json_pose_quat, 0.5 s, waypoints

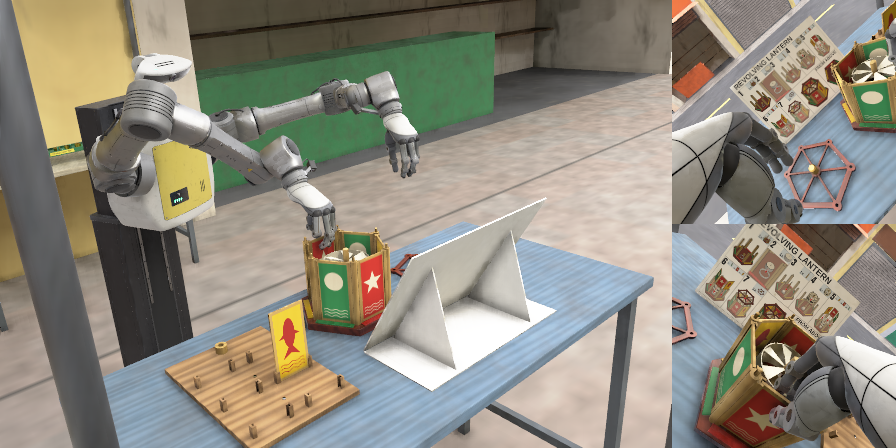R 645 -130 155, 4 -5 -100, 93 -36 5, 3, tips 17 40 134, 27 59 135, 7 58 136, -11 43 65. L 725 179 252, 0 0 -100, -82 57 0, 40, tips 14 -23 134, 26 -78 135, 7 -79 135, -11 -43 71. Base. Camera 1340 -1319 728, -45 82 -36, 89 46 -7
{"right": {"position": [0.645, -0.130, 0.155], "rotation": [0.030, 0.825, 0.564, 0.002], "gripper": 0.003, "thumb": [0.017, 0.040, 0.134], "index": [0.027, 0.059, 0.135], "middle": [0.007, 0.058, 0.136], "ring": [-0.011, 0.043, 0.065]}, "left": {"position": [0.725, 0.179, 0.252], "rotation": [0.000, 0.464, -0.886, 0.001], "gripper": 0.040, "thumb": [0.014, -0.023, 0.134], "index": [0.026, -0.078, 0.135], "middle": [0.007, -0.079, 0.135], "ring": [-0.011, -0.043, 0.071]}, "base": [0.000, 0.000, 0.000]}

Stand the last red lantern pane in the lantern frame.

{"right": {"position": [0.650, -0.151, 0.205], "rotation": [0.030, 0.825, 0.564, 0.003], "gripper": 0.025, "thumb": [0.015, 0.029, 0.134], "index": [0.026, 0.071, 0.135], "middle": [0.007, 0.071, 0.135], "ring": [-0.011, 0.043, 0.069]}, "left": {"rotation": [0.000, 0.458, -0.889, 0.004], "thumb": [0.014, -0.022, 0.134], "index": [0.026, -0.079, 0.135]}}
